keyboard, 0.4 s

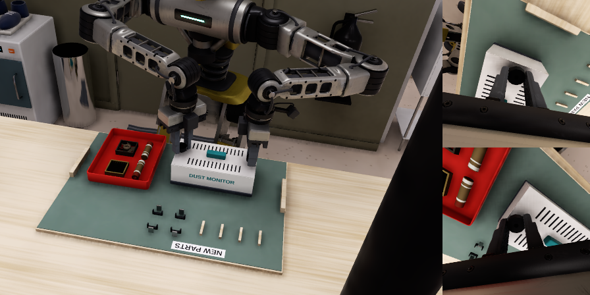R -45 675 857, 1 100 0, 78 0 63, 25. L 134 674 829, -1 100 0, 0 0 -100, 26. Camera 1614, 5 62 79, 100 -8 0

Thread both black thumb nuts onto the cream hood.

R> d1 e25 x11 L> f1 s1 e25 x12
